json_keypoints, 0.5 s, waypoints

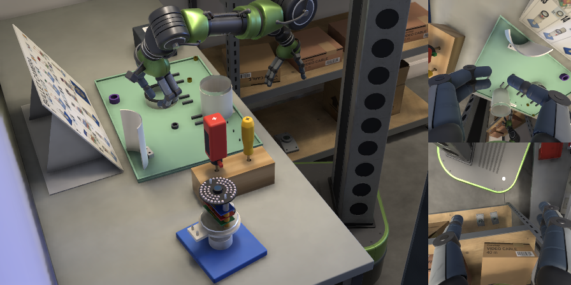R 116 -246 655, 6 15 -99, 91 40 12, 126, tips 0 -75 146, 12 74 147, -12 74 147. L 488 434 1049, -2 -1 -100, 76 -65 -1, 24, tips 0 21 128, 12 -20 130, -12 -20 130. Base. Camera 298 1639 1902, 4 -77 -63, -100 -1 -4
{"right": {"points": [108.6, -264.1, 773.8, 49.2, -275.0, 647.0, 181.9, -216.3, 663.9], "thumb": [0.0, -74.9, 145.6], "index": [11.5, 73.7, 146.7], "middle": [-11.5, 73.7, 146.7]}, "left": {"points": [490.2, 434.5, 1169.1, 504.6, 419.7, 1048.8, 471.2, 448.0, 1049.3], "thumb": [0.0, 20.5, 128.5], "index": [11.5, -20.2, 130.4], "middle": [-11.5, -20.4, 130.2]}, "base": [0.0, 0.0, 0.000]}

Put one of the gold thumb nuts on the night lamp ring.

{"right": {"points": [108.6, -264.3, 773.7, 49.3, -275.2, 646.8, 182.0, -216.5, 663.9], "index": [11.5, 73.6, 146.8], "middle": [-11.5, 73.6, 146.8]}, "left": {"points": [473.3, 231.5, 1108.0, 482.5, 212.5, 987.9, 461.4, 250.1, 988.1], "thumb": [0.0, 21.0, 129.6], "index": [11.5, -19.7, 130.9], "middle": [-11.5, -19.8, 131.1]}, "base": [0.1, 0.1, 0.000]}
